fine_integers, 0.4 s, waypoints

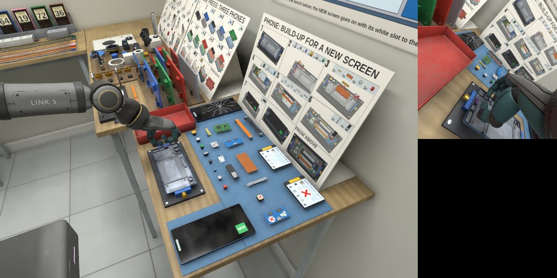R 438 309 37, 0 -1 -100, 99 -12 0, 5, tips 14 27 91, 15 52 91, 5 36 62. Base. Camera 366 -216 508, 26 70 -66, 92 -39 -5
43779,30862,3734,23506,20777,-97,495,1445,2674,9057,1521,5207,9149,519,3650,6183,0,0,0

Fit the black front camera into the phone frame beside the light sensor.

51252,23560,3319,23470,20922,-71,507,1449,2703,9019,1518,5139,9144,519,3658,6138,-3,22,-4
